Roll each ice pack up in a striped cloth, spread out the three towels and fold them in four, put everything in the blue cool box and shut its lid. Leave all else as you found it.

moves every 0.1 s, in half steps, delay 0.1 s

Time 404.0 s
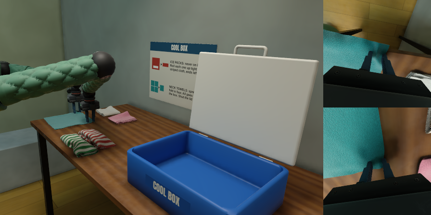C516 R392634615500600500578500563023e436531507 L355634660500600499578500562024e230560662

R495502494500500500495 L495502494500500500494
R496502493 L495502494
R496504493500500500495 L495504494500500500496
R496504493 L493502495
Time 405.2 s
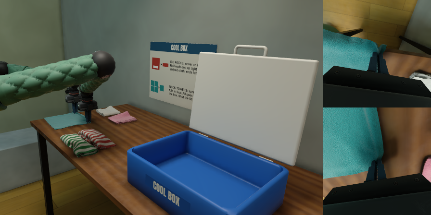C516 R389634613500600500578500563004e437530506 L353634658501600500578500562004e227560662

hold
R499502496
L499504498500500503500
R499504496
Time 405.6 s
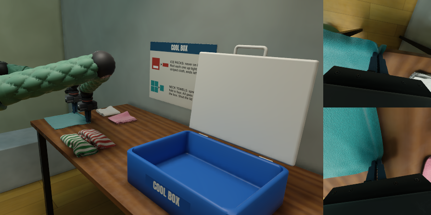C516 R389634613500600500578500563004e437530506 L353634658501600500578499562004e227560662

hold
L499502498
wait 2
R498494494 L496492495
R496482493 L495482494
R491468489503500497500 L491466492503500497500
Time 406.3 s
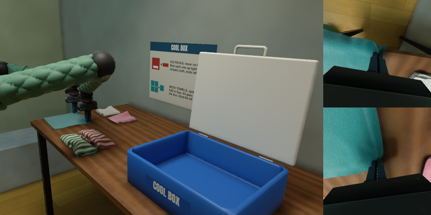C516 R389634613500600500578500563004e437530506 L352634658500600500578500562004e227560662

R488458486505500493495 L487454488508500493500
R483454483508500491500 L483452483509500489500
R479454481511500488500 L479456481509500487500
R477458480511500485500 L477460480511500485500
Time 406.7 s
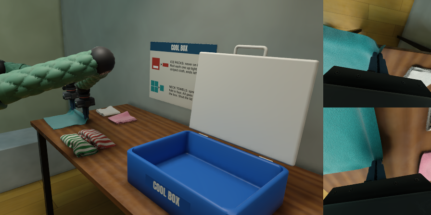C516 R386627611504600503578495563002e436524503 L350626656504600504578494562004e222557662

R477462480511500485500e486464499 L477462480512500487500e465488499
R476464478512500484500 L476464478512500487500e465486496
R475466474512500484500 L473464475512500484500
R472472474512500484500 L472470474514500483500
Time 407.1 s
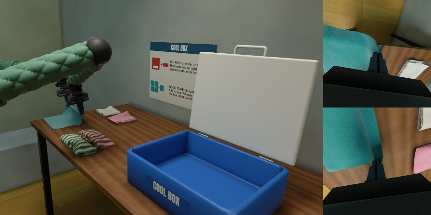C516 R381619607515598512576481562002e434515500 L345619652515598512577481561004e212554661

R469480474514500483500 L471480472514500483500
R468490472514500483500 L468490472512500484500
R465494469514500483500 L467494471512500484500
R467496471512500484500e481480521 L467496471512500484500
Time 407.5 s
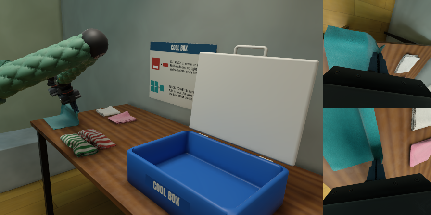C516 R375615602527594522573466559002e430508500 L338615647527594522573466559004e200554659

R468498469511500485500e480482525 L467500471512500484500
R468506472511500485500e481492530 L468508472512500487500
R469518474511500488500e483504536 L471516475511500488500
R472526474511500488500 L473524475511500488500
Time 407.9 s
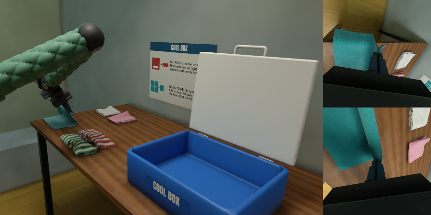C516 R367615596537588530568452555002e426503504 L331615641537588530569453555004e190557657

R473530475509500487500 L473530475509500487500
R473532475508502491500 L473532475509500489500
R476530478506500492500 L476530478506500492500
R483526480505500493500 L481524482506500495500
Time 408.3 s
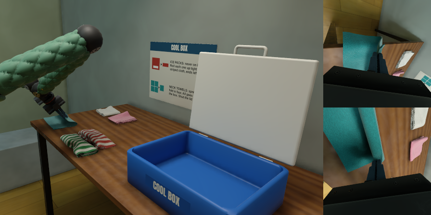C516 R362621591544582535564443552002e423505512 L326621637544582535564443552004e182562655

R487520485 L488518486505500496500
R492508491502500499500 L493508492
R499500496502500499500
R500498497
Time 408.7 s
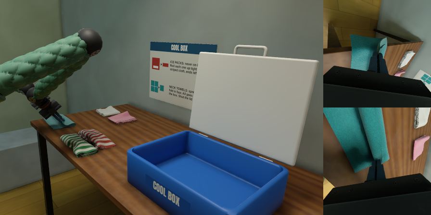C516 R359626589547580537562440550002e421508517 L323626634547580538563440550004e179565654

L500496497
hold
L500498497
R496500495e495502507 L499500496
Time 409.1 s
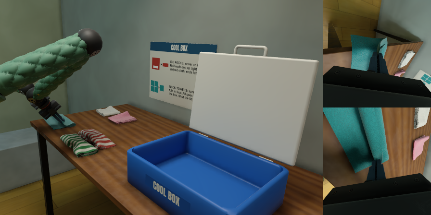C516 R359626589547580537562440550002e421508517 L322626634547580538563440550004e179565654

R495502494 L495500494502500499500e497500500
R493502492 L493500492
R493500492 L495500494
R493502492 L495502494
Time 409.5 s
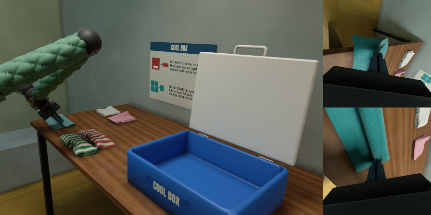C516 R357627588547580537562440550002e420508518 L321627633547580538562440550004e178565654

R495502494 L495502494
hold
hold
hold
R499496496500500500510 L500496497500500500510
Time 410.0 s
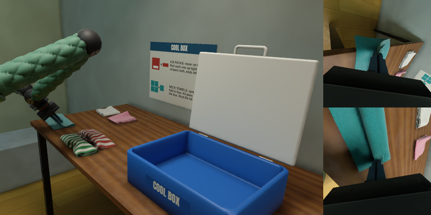C516 R356627587547580537562440550002e420508519 L321627633547580538562440550004e178565653

R499496496502500499518 L499496496500500500517
R498496494 L498496494
R496498493500502500523 L495496491500500500505
R492496491500502503500 L492496491498500501500
